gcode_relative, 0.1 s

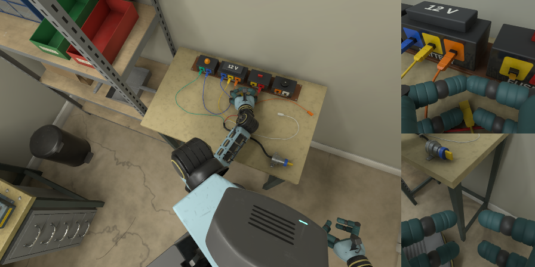R 316 -165 80, 35 74 -57, 91 -42 0, 18, tips 19 -17 109, 19 17 109, -19 17 109, -19 -17 109. L 440 437 17, 53 72 -45, 81 -59 0, 0, tips 19 4 112, 19 -7 112, -19 -13 109, -19 13 109. Base. Camera 73 74 983, 9 32 -94, 79 -61 -13

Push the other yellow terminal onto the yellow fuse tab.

T2 M100 (thumb) 0.0 -1.5 -0.8
T2 M100 (index) 0.0 2.1 -1.2
T2 M100 (middle) 0.0 2.0 -1.0
T2 M100 (ring) 0.0 -1.5 -1.0
